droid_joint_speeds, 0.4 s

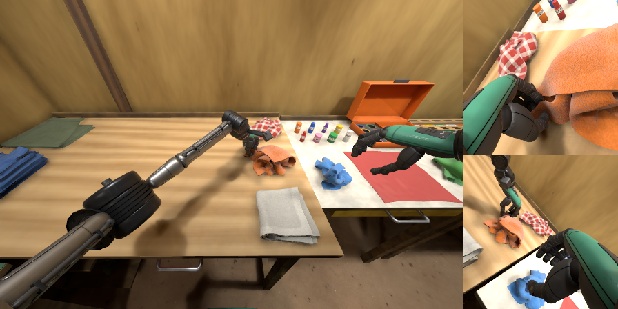R joints 111 108 -94 128 102 -44 -13, 444 -339 993, 26 14 -96, 84 46 30, 40, tips 15 20 124, 21 74 125, 4 75 125, -12 75 122, -28 77 109. L joints 72 1 -55 57 40 -63 13, 657 -77 835, 1 0 -100, -84 54 0, 8, tips 16 -41 121, 21 -61 123, 4 -66 123, -12 -67 122, -27 -68 109. Torso joints 206. Base. Head 0 32. Camera 164 0 1261, 75 0 -66, 0 -100 0

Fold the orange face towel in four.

[0.00, 0.00, 0.00, 0.00, 0.00, 0.00, 0.00, 0.58, 0.000, 0.000, 0.000, 0.000, 0.000, 0.000, 0.000, 0.000, 0.000, 0.000, 0.000, 0.000, 0.000, 0.000, 0.000, 0.02, -0.04, 0.00, -0.09, 0.01, 0.03, -0.03, 0.72, -0.003, 0.022, 0.007, 0.000, -0.007, 0.004, 0.000, 0.003, 0.003, -0.001, 0.002, 0.000, 0.000, 0.004, 0.000, 0.000, 0.000, 0.000, 0.000, 0.00, 0.00]
